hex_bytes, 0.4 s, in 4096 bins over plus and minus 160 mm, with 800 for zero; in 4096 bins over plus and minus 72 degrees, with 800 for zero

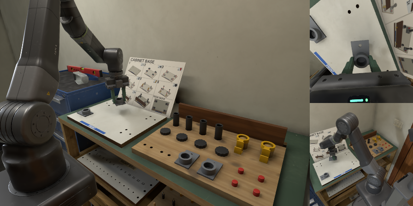R -198 347 920, 0 100 0, 90 0 44, 43. Base. Camera 443, -1 37 93, 100 4 0

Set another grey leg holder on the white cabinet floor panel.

D707A47BF8027F7623B33800800800
